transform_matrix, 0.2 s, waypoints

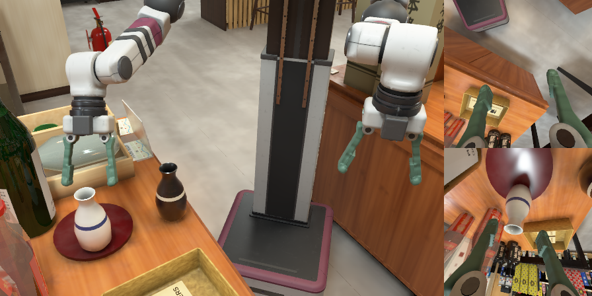R 542 -310 818, 48 14 -87, -27 96 0, 72. L 468 212 896, 0 0 -100, 0 100 0, 100. Camera 1074 118 1307, -80 -24 -55, -29 96 0
right matrix: -0.833 -0.274 0.480 0.542 -0.238 0.962 0.137 -0.310 -0.499 0.000 -0.866 0.818; gripper: 0.072
left matrix: -1.000 0.000 -0.001 0.468 0.000 1.000 0.000 0.212 0.001 0.000 -1.000 0.896; gripper: 0.100

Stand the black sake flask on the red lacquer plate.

right matrix: -0.817 -0.332 0.471 0.506 -0.288 0.943 0.166 -0.291 -0.499 0.000 -0.866 0.831
left matrix: -1.000 0.000 0.000 0.467 0.000 1.000 0.000 0.212 0.000 0.000 -1.000 0.896
